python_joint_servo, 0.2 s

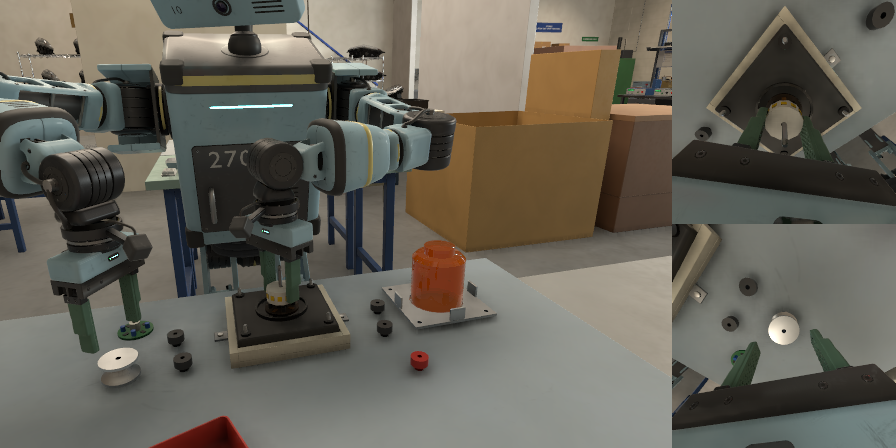R joints 121 42 -115 94 98 -72 -8, 523 -248 80, 0 0 -100, 85 -53 0, 71. L joints 101 12 -89 90 -98 89 20, 463 -5 73, 0 0 -100, -85 -52 0, 46. Torso joints 459. Base. Camera 1128 -97 404, -91 26 -31, 28 96 -1
right.servo_j([2.119, 0.726, -2.009, 1.644, 1.704, -1.256, -0.146])
right.gripper.move(0.071)
left.servo_j([1.771, 0.205, -1.554, 1.575, -1.711, 1.555, 0.350])
left.gripper.move(0.046)
torso.move(0.459)
base.move(0.000, 0.000, 0.000)

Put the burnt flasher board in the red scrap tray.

right.servo_j([2.120, 0.726, -2.008, 1.644, 1.705, -1.257, -0.146])
left.gripper.move(0.036)
